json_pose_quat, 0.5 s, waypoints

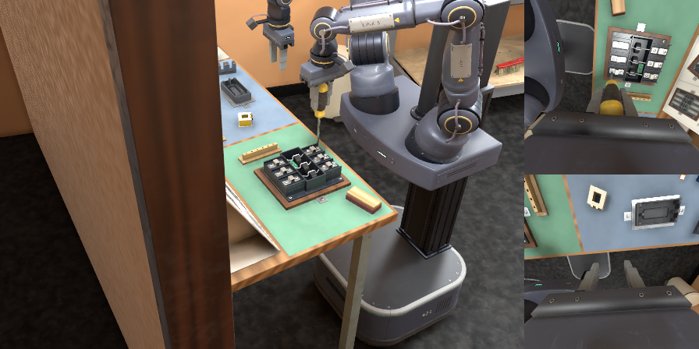R 339 -291 1028, 0 0 -100, 0 -100 0, 45. L 384 14 1067, 0 0 -100, 100 5 0, 29. Base. Camera 1146 1092 1915, -36 -67 -64, -88 48 0
{"right": {"position": [0.339, -0.291, 1.028], "rotation": [0.001, -1.000, -0.002, 0.001], "gripper": 0.045}, "left": {"position": [0.384, 0.014, 1.067], "rotation": [0.002, -0.688, -0.726, 0.000], "gripper": 0.029}, "base": [0.000, 0.000, 0.000]}

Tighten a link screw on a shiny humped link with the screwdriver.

{"right": {"position": [0.339, -0.290, 1.028], "rotation": [0.001, -1.000, 0.001, 0.000]}, "left": {"position": [0.384, 0.014, 1.059], "rotation": [0.002, -0.755, -0.656, 0.000], "gripper": 0.000}}
